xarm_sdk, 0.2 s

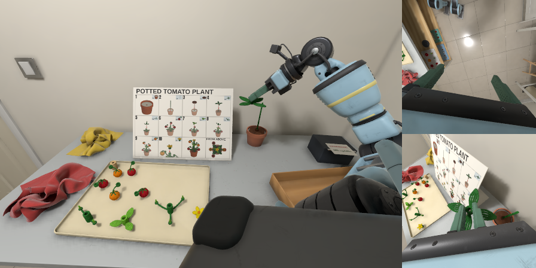R 296 -662 268, 71 0 -70, -1 -100 0, 17. L 412 339 412, 0 0 -100, 0 100 0, 110. Base. Head -60 32. Camera 175 -78 465, 42 -74 -53, -87 -50 0
right.set_servo_cartesian([295.5, -662.2, 268.3, -179.7, -45.2, -0.5])
right.set_gripper_position(128)
left.set_servo_cartesian([412.2, 339.3, 411.9, -180.0, 0.2, -180.0])
left.set_gripper_position(850)
base.move(0.0, 0.0, 0.0)
head.move(-60.1, 31.9)

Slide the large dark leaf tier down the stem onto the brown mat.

right.set_servo_cartesian([282.5, -712.8, 278.9, -180.0, -45.2, -6.3])
right.set_gripper_position(91)
left.set_servo_cartesian([412.4, 339.4, 411.4, -180.0, 0.2, -180.0])
